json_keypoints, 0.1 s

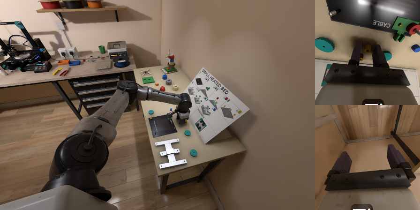R 351 -121 937, 0 0 -100, -1 100 0, 94. L 482 513 821, 0 0 -100, 4 100 0, 32. Base. Head 73 45. Camera 184 78 1462, 21 68 -70, 96 -29 0
{"right": {"points": [350.5, -120.7, 1057.4, 351.3, -178.1, 937.6, 350.1, -64.1, 937.2]}, "left": {"points": [482.1, 513.4, 941.3, 482.6, 538.8, 821.2, 480.7, 487.1, 821.4]}, "base": [0.0, 0.0, 0.000], "head": [1.272, 0.780]}

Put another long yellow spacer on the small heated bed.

{"right": {"points": [350.5, -120.6, 1057.4, 351.3, -178.0, 937.6, 350.1, -64.1, 937.2]}, "left": {"points": [481.0, 513.5, 936.3, 481.7, 539.1, 816.2, 479.8, 487.3, 816.3]}, "base": [-0.1, 0.0, 0.000]}
